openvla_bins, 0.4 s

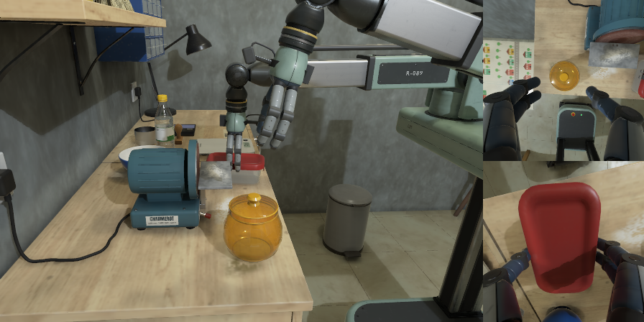R -18 -5 962, -2 93 37, -7 36 -93, 91, tips 0 -56 145, 12 52 147, -12 52 147. L 43 -52 584, -31 91 29, -8 -32 94, 69, tips 0 44 145, 12 -43 147, -12 -43 146. Camera 418, 2 -93 -37

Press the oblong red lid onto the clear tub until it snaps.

128 137 132 130 128 128 153 128 128 128 128 128 128 128 128 128 128 128 128 128 128 128 143 128 128 128 128 128 128 128 128 128
